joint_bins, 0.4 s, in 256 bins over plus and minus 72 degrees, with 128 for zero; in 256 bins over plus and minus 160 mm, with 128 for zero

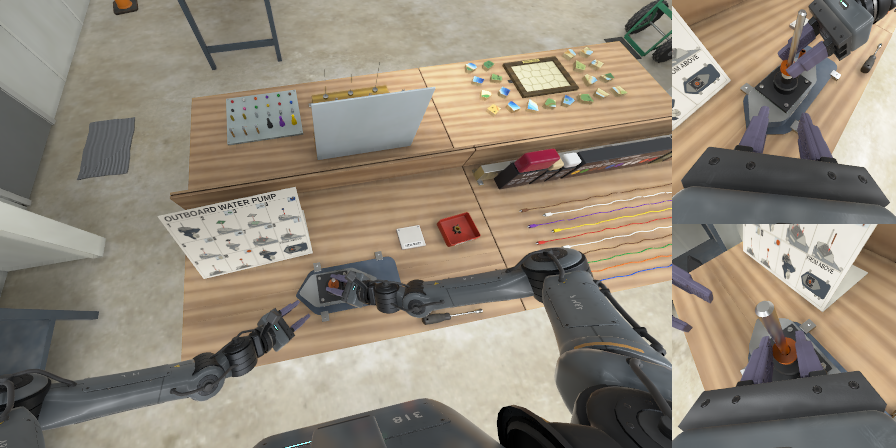R joints 39 42 -111 104 16 -20 -135, 322 -24 141, 40 66 -64, 86 -51 0, 33. L joints 45 54 -125 116 25 -17 -141, 256 94 169, 37 -67 -64, -87 -49 0, 42. Torso joints 659. Base. Head -12 69. Camera 215 -11 966, 36 -7 -93, -20 -98 0

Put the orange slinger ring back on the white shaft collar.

128 128 128 128 128 128 128 142 128 128 128 128 128 128 128 114 128 128 128 128 128 128
